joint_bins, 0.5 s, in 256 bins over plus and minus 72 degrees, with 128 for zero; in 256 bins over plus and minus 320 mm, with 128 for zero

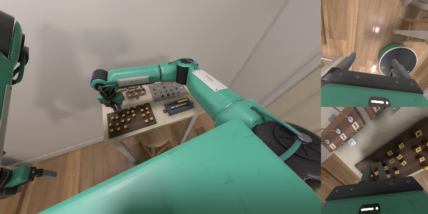R joints 79 12 -87 91 -101 92 108, 554 47 57, 0 -1 -100, -48 -88 1, 20. L joints 116 -14 134 135 97 47 66, 344 421 33, 0 0 -100, 0 -100 0, 110. Torso joints 559. Base. Head -24 53. Camera 123 -30 561, 54 -25 -80, -41 -91 0

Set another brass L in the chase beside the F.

128 128 128 128 128 128 128 46 128 128 128 128 128 128 128 255 128 128 128 128 128 128
